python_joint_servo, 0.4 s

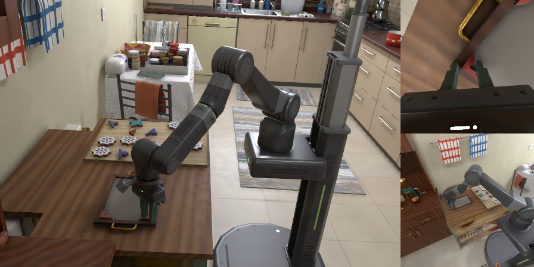R joints -49 64 55 0 61 7, 537 455 29, 0 0 -100, 67 -74 0, 31. Torso joints 481. Base. Camera 425 1396 787, -3 -90 -44, -100 1 5
arm.servo_j([-0.861, 1.119, 0.963, 0.000, 1.062, 0.122])
arm.gripper.move(0.031)
torso.move(0.481)
base.move(0.000, 0.000, 0.000)

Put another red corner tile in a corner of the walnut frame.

arm.servo_j([-0.858, 1.096, 0.969, 0.002, 1.080, 0.114])
arm.gripper.move(0.039)
